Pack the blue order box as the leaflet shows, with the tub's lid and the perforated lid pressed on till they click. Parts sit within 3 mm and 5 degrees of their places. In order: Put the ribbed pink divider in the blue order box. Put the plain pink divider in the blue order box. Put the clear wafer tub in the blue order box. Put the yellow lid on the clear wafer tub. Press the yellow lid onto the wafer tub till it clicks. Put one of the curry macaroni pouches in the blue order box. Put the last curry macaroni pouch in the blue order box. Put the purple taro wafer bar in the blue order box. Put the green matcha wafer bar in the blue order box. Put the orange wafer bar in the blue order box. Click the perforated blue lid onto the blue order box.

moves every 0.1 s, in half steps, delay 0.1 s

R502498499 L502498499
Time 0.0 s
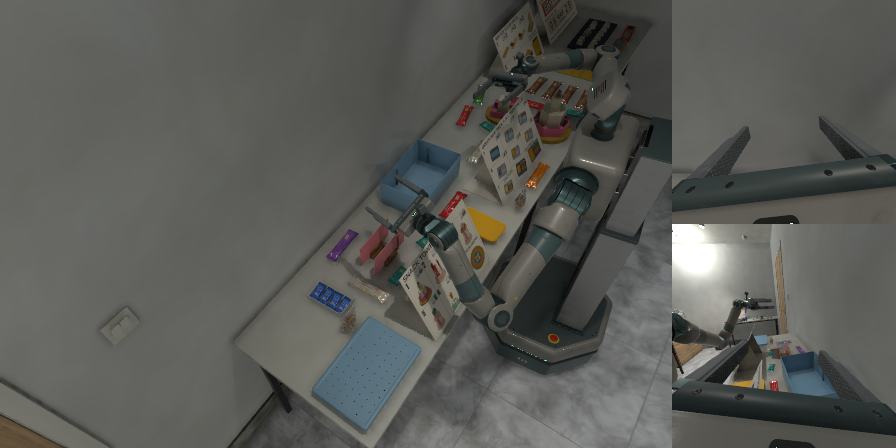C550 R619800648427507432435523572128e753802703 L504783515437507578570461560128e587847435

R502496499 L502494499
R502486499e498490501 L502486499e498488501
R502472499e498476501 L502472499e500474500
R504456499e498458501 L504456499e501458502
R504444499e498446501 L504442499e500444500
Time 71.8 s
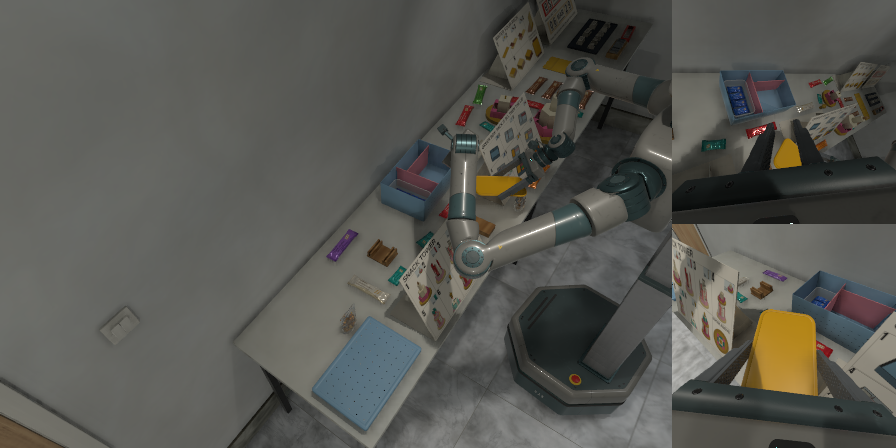C550 R617839564426568495504512599113e702774640 L572788561508572569563443552035e564778439

R532406565494438528500e691448572 L575476557506524451500
R529398579493434533500e692434562 L585472566505528445500
R521394584492434536500e657410544 L588470567503528446500
R510398582492442536500e598376527 L581472560503526453500
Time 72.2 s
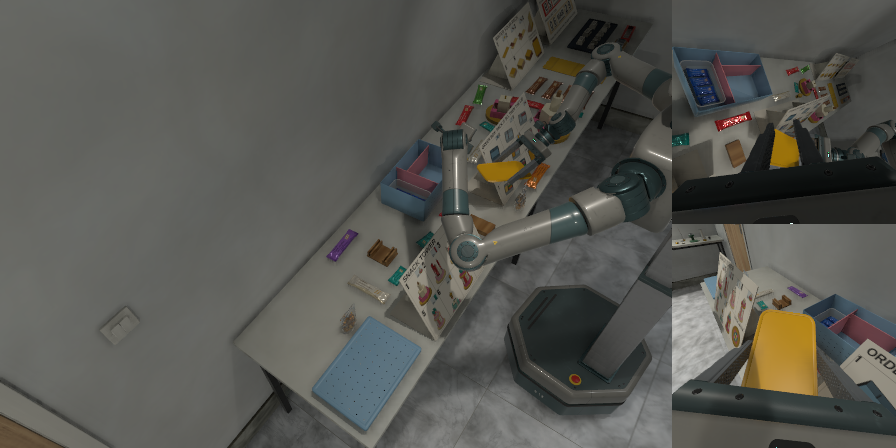C550 R621827573424558470473513595113e727767650 L583786570534565568553427543035e563782448

R497402580492450536500 L567474549501520461500
R489408583494458535500 L559478543501518468500
R488410589496462534500e472346487 L551480539501514476500
R490410595496464531500e468378483 L546482535501512480500
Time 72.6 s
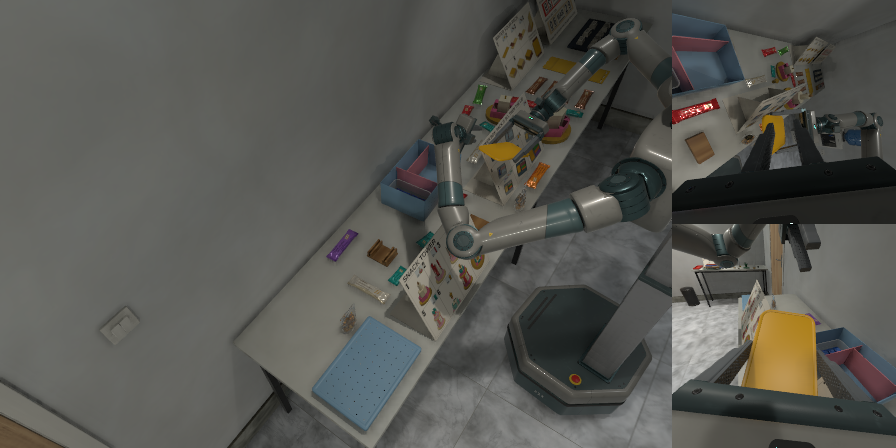C550 R621813586426542447446509583113e738747653 L593782578555555563541417537035e564787461

R492418588496468527500 L536486527500508486500
R495432574497474521500
R498454549
R500474526500492507500
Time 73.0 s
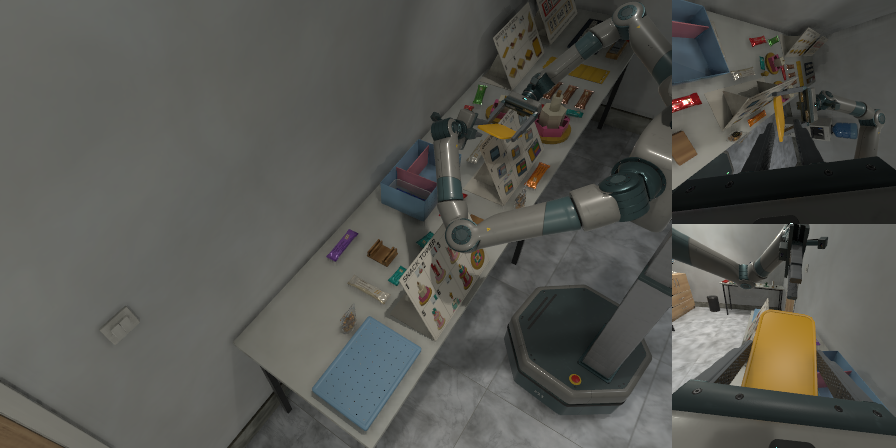C550 R619801599431531435432501573113e735730651 L598780582562550560536414535035e565789468

L503498498
hold
hold
hold
hold
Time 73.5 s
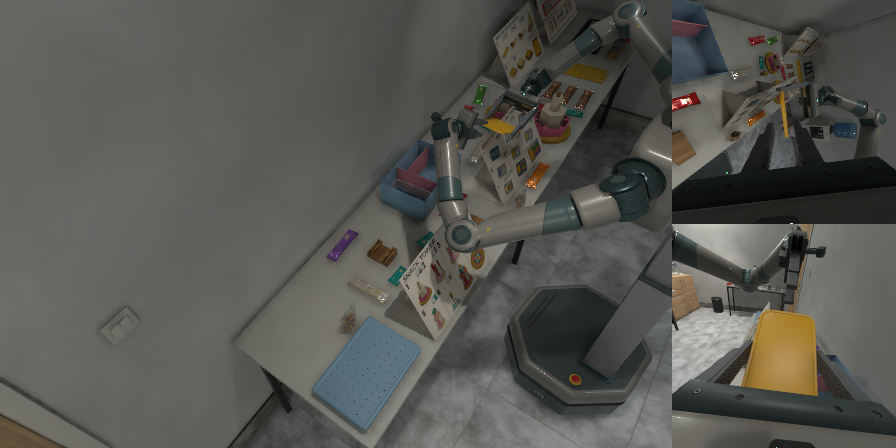C550 R619799602431529433430500572113e734729650 L599780582562550561536413535035e565789468

hold
R501498497
R500498496
hold
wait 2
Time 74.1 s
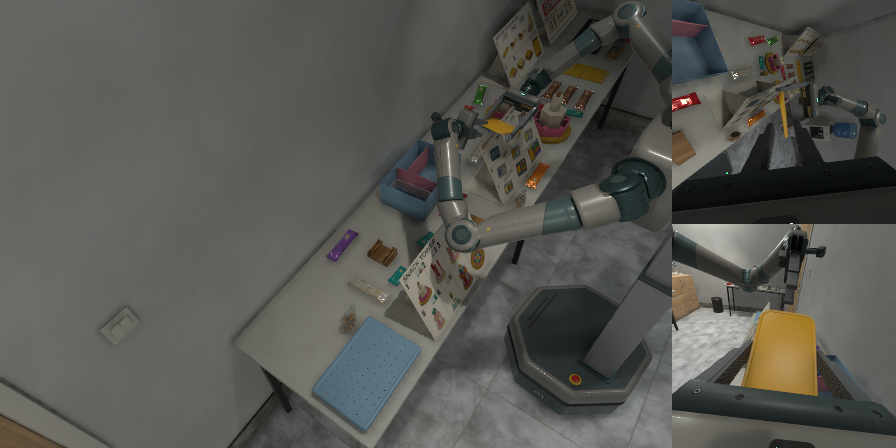C550 R618799602431529433430500572113e734729650 L599780582562550561536413535035e565789468

L504500500
R502498499 L514508510
L526518522
L538530533
L545536540
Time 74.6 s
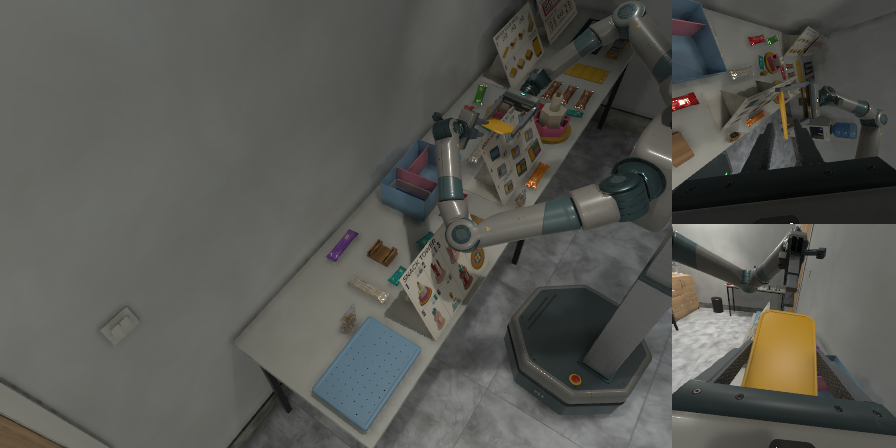C550 R618799601431529433430500572113e734729650 L600782584562550561536413535035e565790469

L545534540
L541530538
L535526532
L531522525
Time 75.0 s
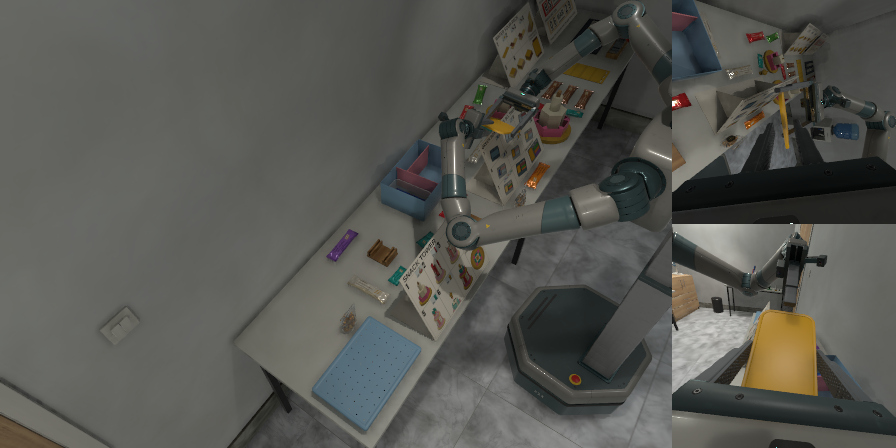C550 R618799602431529433430500572113e734729650 L607787590562550560536414535035e567793474

L521514518
hold
hold
hold
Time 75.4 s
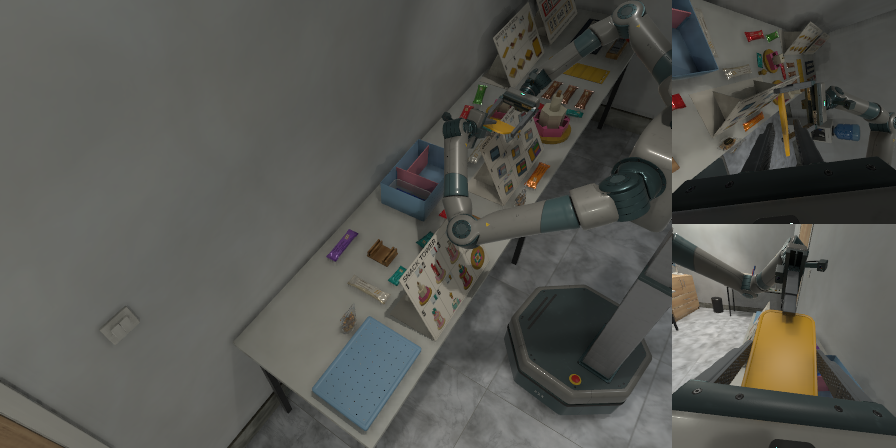C550 R618799602431529433430500572113e734729650 L610790593562550560536414535035e568795477

hold
L502498496501500502465
hold
hold
hold
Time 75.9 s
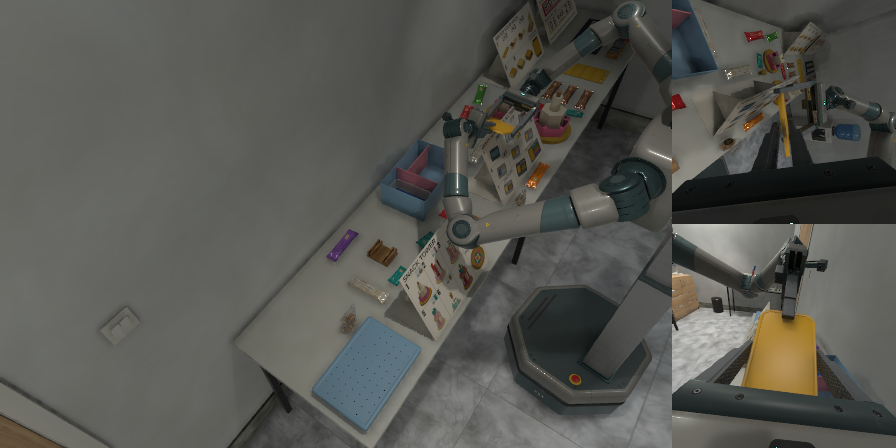C550 R618799602431529433430500572113e734729650 L610790593562550561536414535006e568795477

L502498499
hold
hold
R502498499500500500515 L502498499500500500500
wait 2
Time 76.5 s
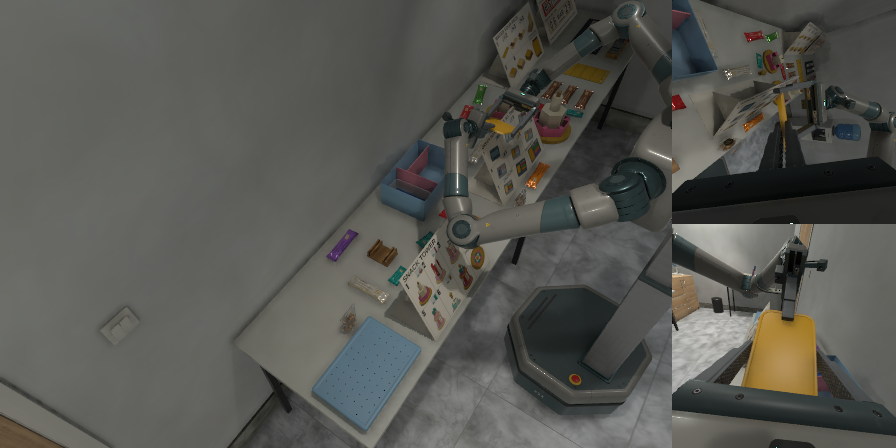C550 R618799602431529433430500572127e734729650 L610790593562550561536414535006e568795477

hold
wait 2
R518492512
R534484531
R551470557497504502500
